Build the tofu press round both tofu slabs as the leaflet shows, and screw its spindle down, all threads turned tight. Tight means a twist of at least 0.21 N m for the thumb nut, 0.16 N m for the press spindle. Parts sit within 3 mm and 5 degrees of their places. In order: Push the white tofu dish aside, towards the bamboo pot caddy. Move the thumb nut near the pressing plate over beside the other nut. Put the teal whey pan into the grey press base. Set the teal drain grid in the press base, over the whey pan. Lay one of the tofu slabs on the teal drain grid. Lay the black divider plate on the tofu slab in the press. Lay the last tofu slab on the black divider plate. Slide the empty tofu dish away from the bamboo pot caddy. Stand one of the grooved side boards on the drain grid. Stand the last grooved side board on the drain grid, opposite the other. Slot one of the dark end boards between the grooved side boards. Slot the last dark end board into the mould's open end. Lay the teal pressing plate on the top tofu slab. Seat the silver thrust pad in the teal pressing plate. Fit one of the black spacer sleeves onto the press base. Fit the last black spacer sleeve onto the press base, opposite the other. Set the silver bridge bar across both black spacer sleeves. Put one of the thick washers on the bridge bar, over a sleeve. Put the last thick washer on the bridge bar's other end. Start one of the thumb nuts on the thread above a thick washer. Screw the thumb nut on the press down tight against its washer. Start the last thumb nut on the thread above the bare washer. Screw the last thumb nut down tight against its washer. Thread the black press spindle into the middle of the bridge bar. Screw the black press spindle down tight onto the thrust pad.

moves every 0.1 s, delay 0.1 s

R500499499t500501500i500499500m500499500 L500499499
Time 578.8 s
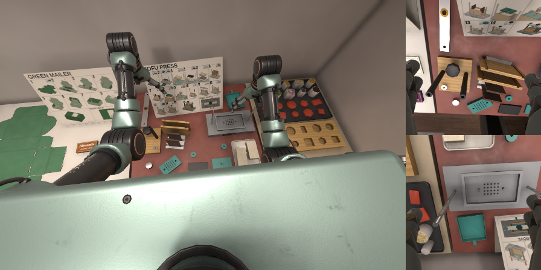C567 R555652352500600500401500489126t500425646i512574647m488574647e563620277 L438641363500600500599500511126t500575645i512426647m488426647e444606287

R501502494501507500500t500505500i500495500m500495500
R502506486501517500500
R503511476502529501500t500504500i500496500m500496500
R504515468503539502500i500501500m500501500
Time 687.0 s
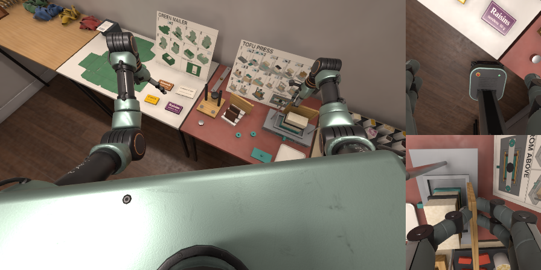C567 R620666367505600503545495589002t500491644i512509646m488509646e600602287 L438641363500600500599500511126t500575645i512426647m488426647e444606287

hold
hold
R499498498500500499500
R497500497500500498500
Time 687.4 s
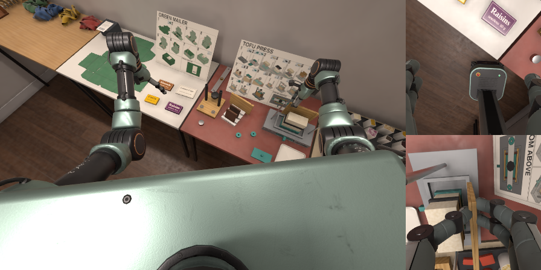C567 R620666367505600503546495589002t500491644i512509646m488509646e600602287 L438641363500600500599500511126t500575645i512426647m488426647e444606287

R496501496500499497500
R495501495500499496500
R496501495499499496500
R496502495499499497500
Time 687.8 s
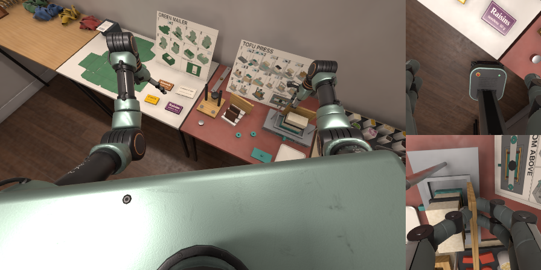C567 R619668366509600503545493589002t500491644i512509646m488509646e598604286 L438641363500600500599500511126t500575645i512426647m488426647e444606287

R496502495
R497502495
R498501495
R497501495
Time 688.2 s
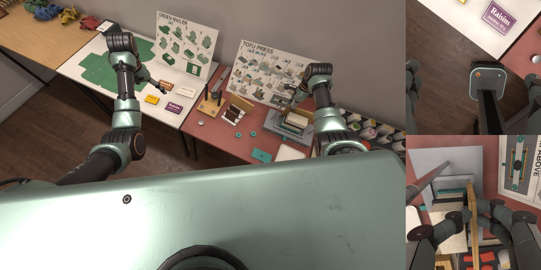C567 R618669365511599502544493589002t500491644i512509646m488509646e598605284 L438641363500600500599500511126t500575645i512426647m488426647e444606287

R497501496
R498502498
R497502500
R495500501
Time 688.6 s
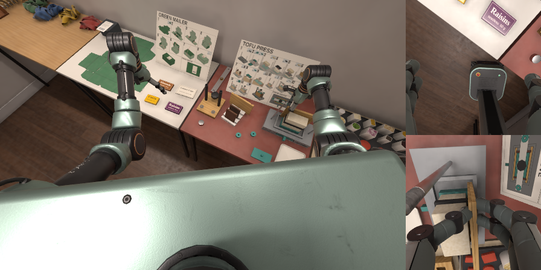C567 R617671364511599502544493589002t500491644i512509646m488509646e597606284 L438641363500600500599500511126t500575645i512426647m488426647e444606287

R497500500501500501500
R500502499502501502500
R503503497502501503500
R503503497502500503500
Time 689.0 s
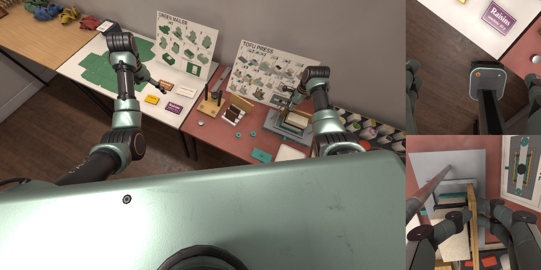C567 R617672364509600504545492589002t500491644i512509646m488509646e598606283 L438641363500600500599500511126t500575645i512426647m488426647e444606287

R502502497
R500500498500500501500
hold
hold
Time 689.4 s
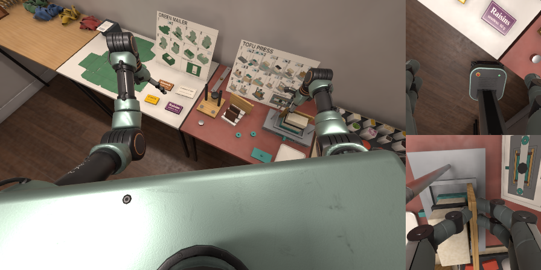C567 R618673364506600505545493589002t500491644i512509646m488509646e599606283 L438641363500600500599500511126t500575645i512426647m488426647e444606287

hold
Rt500518491i500483492m500483492
Rt500503499i500497499m500497499
R499500498t500499500i500501500m500501500
Rt500498500i500502500m500502500
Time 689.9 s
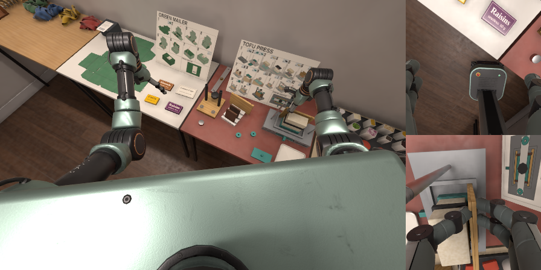C567 R618673364506600505545493589005t500489645i512511647m488511647e599606283 L438641363500600500599500511126t500575645i512426647m488426647e444606287

Rt500497500i500503500m500503500
Rt500497500i500503500m500504500
Ri500503500
Rt500498500i500503500m500503500
